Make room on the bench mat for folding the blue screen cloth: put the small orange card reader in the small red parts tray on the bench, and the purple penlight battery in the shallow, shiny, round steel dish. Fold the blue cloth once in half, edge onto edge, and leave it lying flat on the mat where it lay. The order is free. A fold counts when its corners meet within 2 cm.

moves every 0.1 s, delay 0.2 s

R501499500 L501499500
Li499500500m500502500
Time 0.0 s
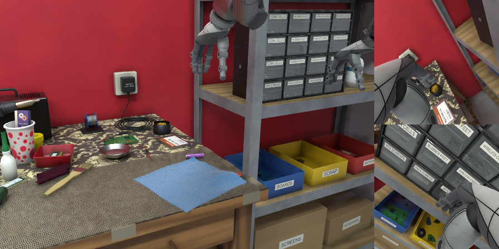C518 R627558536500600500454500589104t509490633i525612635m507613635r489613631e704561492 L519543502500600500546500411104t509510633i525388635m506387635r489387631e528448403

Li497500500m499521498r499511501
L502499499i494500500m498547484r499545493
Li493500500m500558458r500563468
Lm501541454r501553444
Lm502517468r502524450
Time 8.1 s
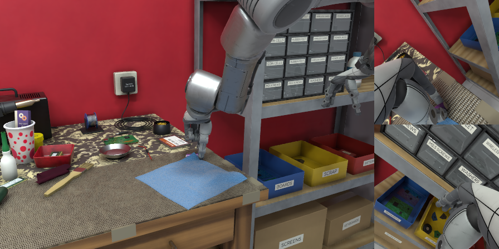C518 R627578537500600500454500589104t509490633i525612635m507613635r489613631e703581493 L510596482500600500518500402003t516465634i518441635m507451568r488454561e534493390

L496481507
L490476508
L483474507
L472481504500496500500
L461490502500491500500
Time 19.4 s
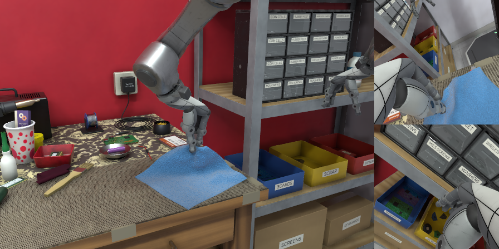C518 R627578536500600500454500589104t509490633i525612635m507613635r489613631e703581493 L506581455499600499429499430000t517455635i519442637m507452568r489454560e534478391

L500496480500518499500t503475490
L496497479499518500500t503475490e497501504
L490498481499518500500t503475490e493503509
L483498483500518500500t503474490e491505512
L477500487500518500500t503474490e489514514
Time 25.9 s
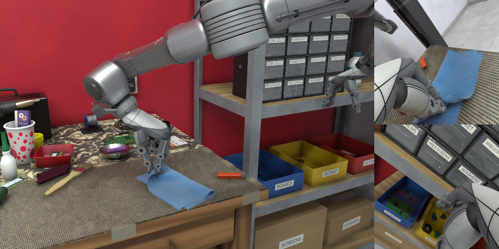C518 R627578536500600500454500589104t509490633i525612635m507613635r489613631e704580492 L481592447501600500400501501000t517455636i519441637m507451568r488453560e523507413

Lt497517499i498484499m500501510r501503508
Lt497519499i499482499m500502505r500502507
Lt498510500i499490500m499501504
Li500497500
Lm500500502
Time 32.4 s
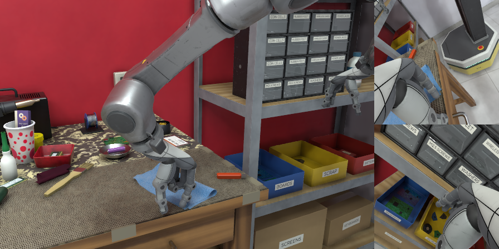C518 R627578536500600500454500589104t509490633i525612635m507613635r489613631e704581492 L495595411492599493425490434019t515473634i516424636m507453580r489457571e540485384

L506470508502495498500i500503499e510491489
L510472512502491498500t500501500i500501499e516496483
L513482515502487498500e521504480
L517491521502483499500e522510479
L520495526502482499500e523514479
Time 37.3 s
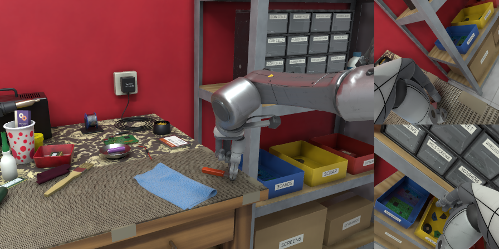C518 R627578536500600500454500589104t509490633i525612635m507613635r489613631e703580492 L529596451500600500501500400005t516465634i517434635m507453580r489457572e584524365

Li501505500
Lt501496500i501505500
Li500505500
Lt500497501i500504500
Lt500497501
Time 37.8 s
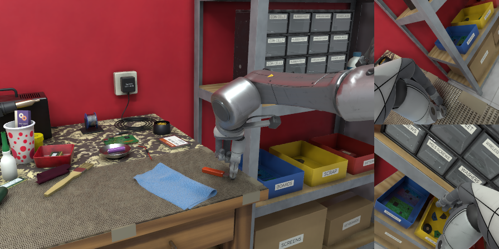C518 R627578536500600500454500589104t509490633i525612635m507613635r489613631e703580492 L529596451500600500501500400000t517460634i518442636m507453580r489457572e584524365

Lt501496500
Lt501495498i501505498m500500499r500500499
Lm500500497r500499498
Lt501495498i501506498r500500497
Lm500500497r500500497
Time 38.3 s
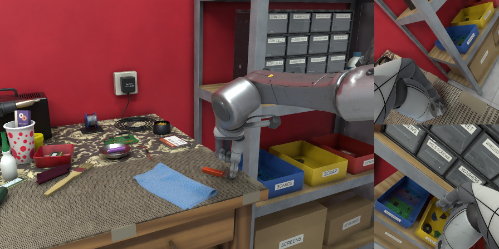C518 R627578536500600500454500589104t509490633i525612635m507613635r489613631e703580492 L529596451500600500501500400000t517457635i518444636m507453580r489457571e584524365

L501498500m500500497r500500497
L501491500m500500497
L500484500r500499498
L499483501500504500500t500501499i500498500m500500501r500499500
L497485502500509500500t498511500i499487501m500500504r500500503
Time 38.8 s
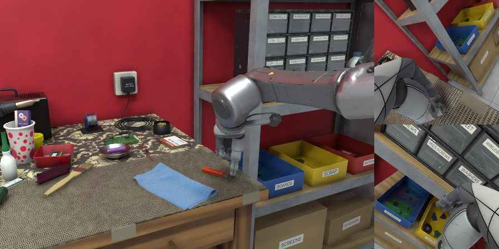C518 R627578536500600500454500589104t509490633i525612635m507613635r489613631e703580492 L529594451500600500501500400000t517457634i518444636m507453575r489456567e584523364

L494484503500514500500t497517500i498480500m500500505r500501505
L491483505500516500500t497516500i498482500m500500504
L489486507500517500500
L488491508500518500500
L486493509500518500500t500501500
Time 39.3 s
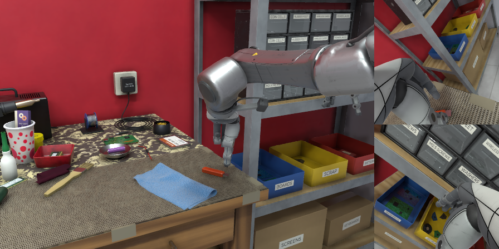C518 R627578536500600500454500589104t509490633i525612635m507613635r489613631e703580492 L526586452500600500480500402018t515473634i516425636m507453580r489457571e575515365

L485494510500518500500
L485494509500517500500
L486494508500515500500
L490495506500511500500
L494497504499507500500
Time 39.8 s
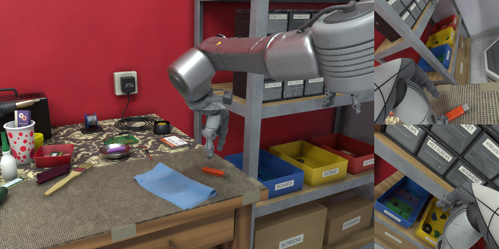C518 R627578536500600500454500589104t509490633i525612635m507613635r489613631e704580492 L518583457500600501451501413021t514475634i516423636m507453580r489457571e560513372

L498498502
L500498501500501500500
hold
hold
L507509495500498500500t500498500i500502500
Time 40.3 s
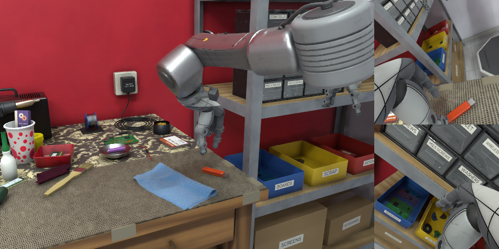C518 R627578536500600500454500589104t509490633i525612635m507613635r489613631e704580492 L515582458500600500443500418021t514475634i516423636m507453580r489457571e553512376

L512518492500496500500i500503499
L512525492500496500500t501494499i501508498m500500498r500500499
L507526495500497500500t500498500i500501500m499500500r500500501
L503523498t500498500i500502500r500500499
L501517500t501495499i500505499m500500498r500499498
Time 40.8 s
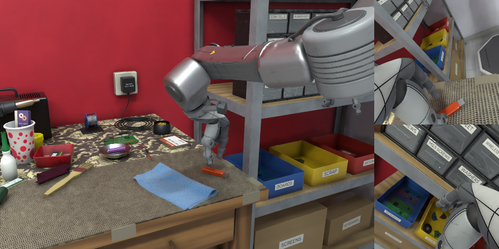C518 R627578536500600500454500589104t509490633i525612635m507613635r489613631e704580492 L519590456500600500447500415014t515472634i517429635m507453579r489457571e557515374

L501508500500500501500t500501500i500498500m500500501r500500501
Lr500500501
hold
hold
L501501500
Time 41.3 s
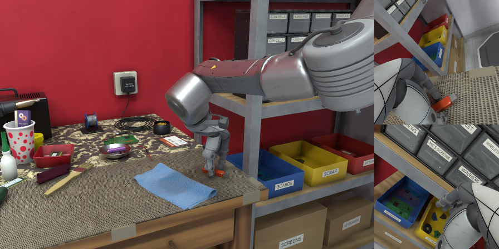C518 R627578536500600500454500589104t509490633i525612635m507613635r489613631e704580492 L519596456500600500448500415015t515471634i517426635m506453580r489456571e559519375

L501502500
hold
Lt500497500i500502500m500500499
Lt500493499i500506499m500500497r500500498
Lt501489498i501510498m500500496r500500497
Lt501490498i501510498r500500497
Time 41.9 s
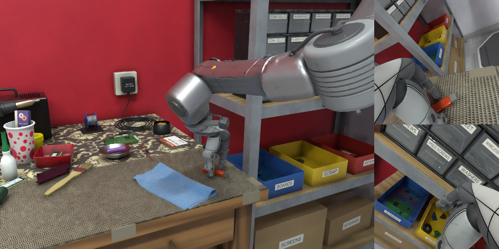C518 R627578536500600500454500589104t509490633i525612635m507613635r489613631e704580492 L519596456500600500448500415016t515472634i517426635m506453580r489456571e559519375

Lt500496499i501504499m500500497r500500497
L501499500t500496500i500502500m500500497r500500497
Lt500496499m500500497r500500497
Lt500495499i500504499m500500497r500500497
L501499500t500494499i500505499m500500497r500499497
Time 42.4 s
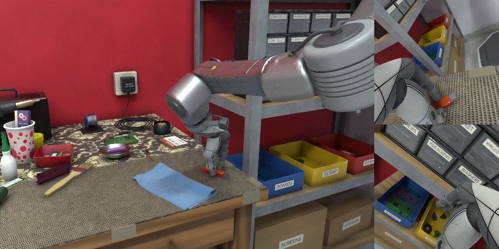C518 R627578536500600500454500589104t509490633i525612635m507613635r489613631e704580492 L519597455500600500448500415004t516464633i518434634m507453574r489456566e559519375

Lt500495499m500500497r500499497
Lt500495499m500500497
Lt500494499i501506499m500499497r500499498
L501498500t500494498
L501493500t500493498i501507498m500499499r500499499
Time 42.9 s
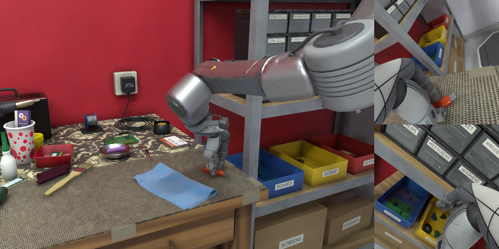C518 R627578536500600500454500589104t509490633i525612635m507613635r489613631e704580492 L519597455500600500448500415003t516463633i517435634m507453570r489455562e559519375

L501486500t500493498m500499499r500499499
L501477500t500493499
L499470500t500493498
L490468502500498500500t500492498
L481471504500496500500t500492498i501507498
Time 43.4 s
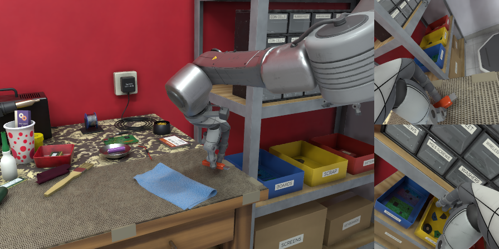C518 R627578536500600500454500589104t509490633i525612635m507613635r489613631e704580492 L519590456500600500448500415004t516463634i517435634m507451568r489454560e559517374

L474481504501490500500t500492498
L471492505502485500500t500492498e495501504
L465498506503482501500t500492498i501508498e494505506
L459498507503481501500t500492498
L455498508502480501500t500492498
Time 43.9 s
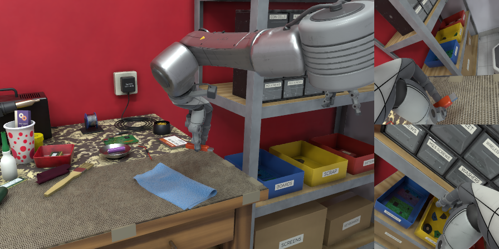C518 R627578536500600500454500589104t509490633i525612635m507613635r489613631e704580492 L507580457500600502462502408003t516463634i517435635m507451568r489454560e556513375

L455498508502480501500t500492498
L455498508502481501500t500492497
L455498507503481502500t500492497
L455498508503481502500t500492497i501509497
L455498508502480502500t499493498
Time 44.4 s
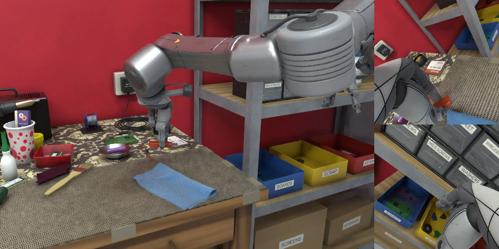C518 R627578536500600500454500589104t509490633i525612635m507613635r489613631e703581492 L484580461499600506495506400003t516462634i517435635m507451567r489454560e549516381

L455498508502480502500t499492498
L455498508502481502500t499492498e484502519
L456498508502481502500t499492498i501508498
L455497508502481502500t499492498
L455498508502480502500t499492498
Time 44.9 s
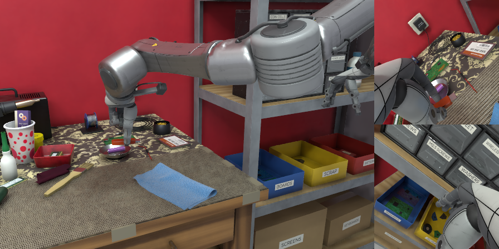C518 R627578536500600500454500589104t509490633i525612635m507613635r489613631e703581493 L460579466495599509529510405003t516463634i517435635m507451567r489454560e541519390

L455498508502480502500t499491497i501509497
L455497508502480502500t500491497
L456497508502481502500t499491497
L456497508502481502500t499491497
L457498508502481502500t499491498
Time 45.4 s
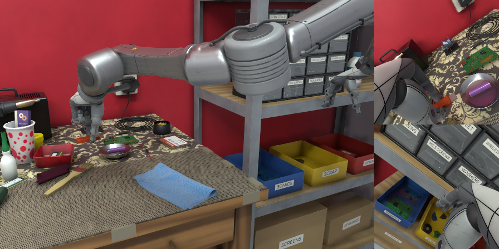C518 R627578536500600500454500589104t509490633i525612635m507613635r489613631e703581492 L436579470491599510559513421003t516463634i517435635m507451567r489454560e532520403

L462498507502483502500t499491498
L469498506501486502500t499491497
L480498504500491502500t499491497
L488498503500494502500t499491497
Lt499491497
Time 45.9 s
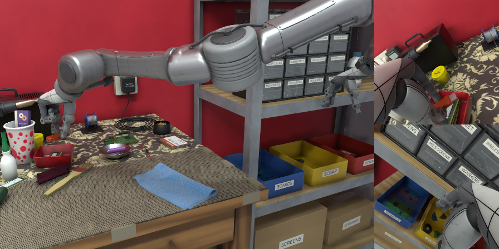C518 R627578536500600500454500589104t509490633i525612635m507613635r489613631e703581492 L416578473487599511579517441003t516463634i517435635m507451567r489454560e524523422

Lt499491497
Lt499491497
Lt499491497
Lt499491498
Lt499491498
Lt499491497
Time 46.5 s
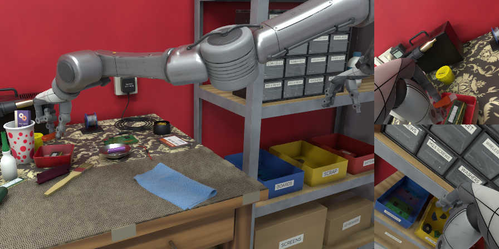C518 R627578536500600500454500589104t509490633i525612635m507613635r489613631e703581492 L413578473485598510581518444003t516463634i517435635m507451567r489454560e523523426

L502497499t499491497
Lt499491497
Lt499491497
Lt498491497
Lt498491497
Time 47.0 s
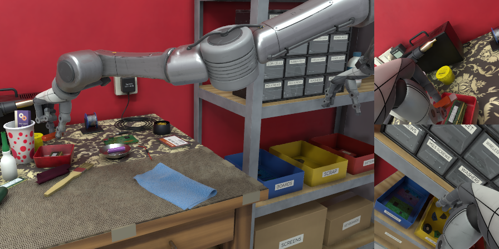C518 R627578536500600500454500589104t509490633i525612635m507613635r489613631e703581492 L413578473485598510581518444003t516463634i517435635m507451567r489454560e523523426

L500503501t498491497
L497512504t498491497
L495521506t498491498
L496525505t498491498
L499523502t498491497i502509497
L501518500t498491497
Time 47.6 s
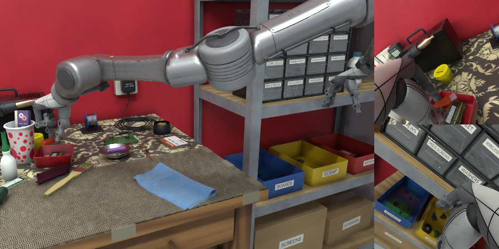C518 R627578536500600500454500589104t509490633i525612635m507613635r489613631e703581492 L412583475486598510581518444003t516463634i517435635m507451567r489454560e522524431

L503511499t499495499i501504499
Lt500500501i499500500
Lt500501500i499499500
L502498500
Lt500501500i500499500
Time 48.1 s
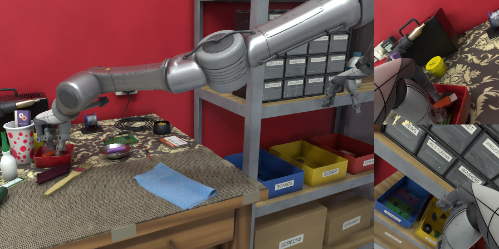C518 R627578536500600500454500589104t509490633i525612635m507613635r489613631e704581492 L411592475485598510581518444004t516464634i517435635m507451567r489454560e522527439

Lt500501500i500499500
Lt500504500i500496500
Li500497500
Lt500502500i500499500
hold
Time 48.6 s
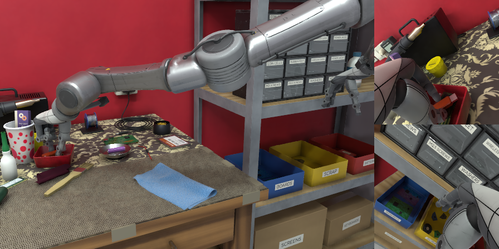C518 R627578536500600500454500589104t509490633i525612635m507613635r489613631e703581492 L411592475485598510581518444008t516466634i517432635m507451567r489454560e522526439

hold
hold
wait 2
L503498499
hold
hold
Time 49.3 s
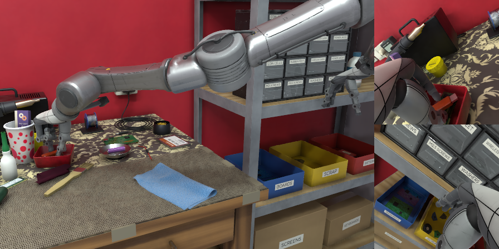C518 R627578536500600500454500589104t509490633i525612635m507613635r489613631e703581492 L411592475485598510581518444011t515468634i517431635m507451567r489454560e522526439

hold
hold
L502496500t500499500i500501500
L502490500t500503500i500498500m500500502r500501503
L503482500t499504500i499497500m500503505r500502506
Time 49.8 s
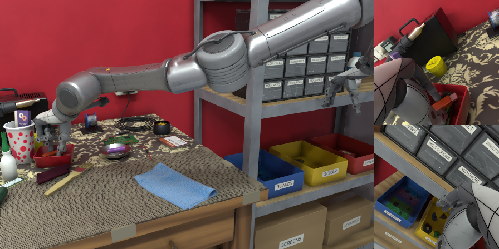C518 R627578536500600500454500589104t509490633i525612635m507613635r489613631e703581492 L411592475485598510581518444010t515468634i517431635m507451567r489454560e522527438

L504475499i499496500m500500506r500502508
L505471498m500502506r500502507
L510465497m500500507r500501505
L517460495500500499500t500501500i500499500m500500506
L529462492499503498500t499505500i500496500
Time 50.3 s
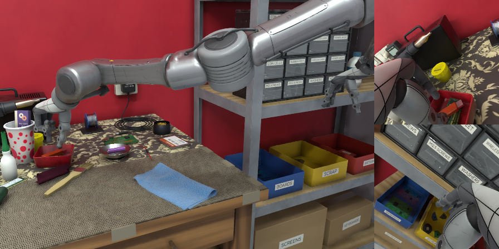C518 R627578536500600500454500589104t509490633i525612635m507613635r489613631e703581492 L412583475485598510581518444015t515472634i516427635m507453573r489456568e522525431

L538468490497506496500t499508500i500492500r500500501
L543472489497507495500t498510500i500490500m500500501
L543474489497506495500t498511500i500489500m500500501e512476460
L540476490497506495500t498510499i500490500
L536479491498505496500
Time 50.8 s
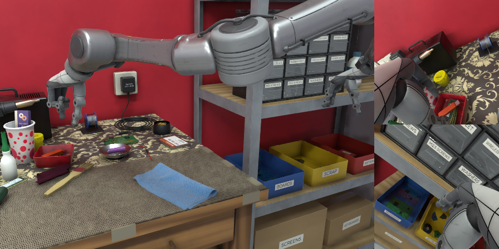C518 R627578536500600500454500589104t509490633i525612635m507613635r489613631e703581492 L426566471489599507578513439027t514479634i516419635m507453579r489457571e528517409

L528484493498504496500t499504500
L519489495499503497500
L510493497
hold
hold
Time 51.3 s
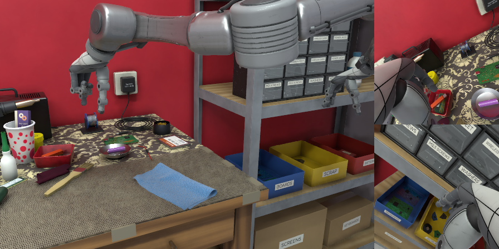C518 R627578536500600500454500589104t509490633i525612635m507613635r489613631e703581492 L442557467495600504574506433043t512490634i516409635m507453580r489457571e533509396

hold
hold
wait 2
L500499500
hold
hold
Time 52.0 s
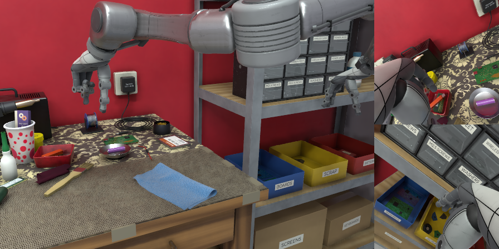C518 R627578536500600500454500589104t509490633i525612635m507613635r489613631e703581492 L443557467496600504573505432043t512490634i516409635m507453580r489457571e534508395

hold
hold
hold
hold
hold
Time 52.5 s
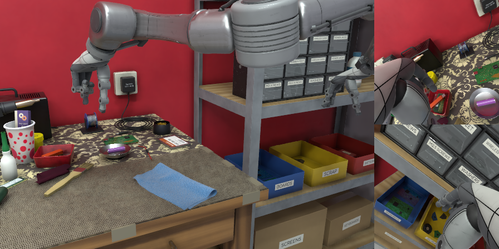C518 R627578536500600500454500589104t509490633i525612635m507613635r489613631e703581492 L443557467496600504573506432043t512490634i516409635m507453580r489457571e533508395

hold
hold
hold
hold
hold
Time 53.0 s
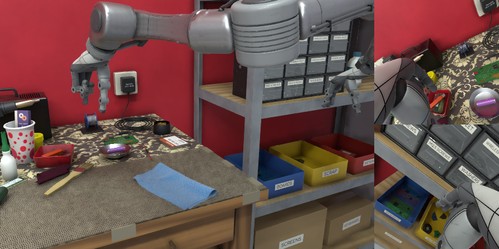C518 R627578536500600500454500589104t509490633i525612635m507613635r489613631e703581492 L443557467496600504573505432043t512490634i516409635m507453580r489457571e533508395

done
